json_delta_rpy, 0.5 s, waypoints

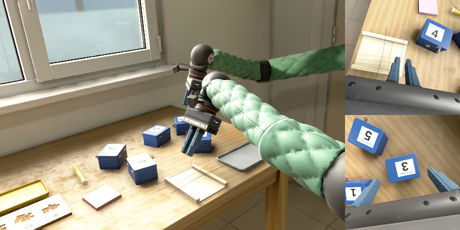R 859 2 101, 32 11 -94, 34 -94 0, 110. L 784 327 74, 37 48 -80, 79 -61 0, 13. Camera 589 1050 448, 29 -90 -33, -96 -27 -9

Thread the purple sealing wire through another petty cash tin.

{"right": {"position": {"x": 22.3, "y": 8.1, "z": -66.9}}, "left": {"position": {"x": 13.3, "y": 20.1, "z": -54.4}, "rotation": {"roll": -0.1, "pitch": 0.1, "yaw": 1.0}}}
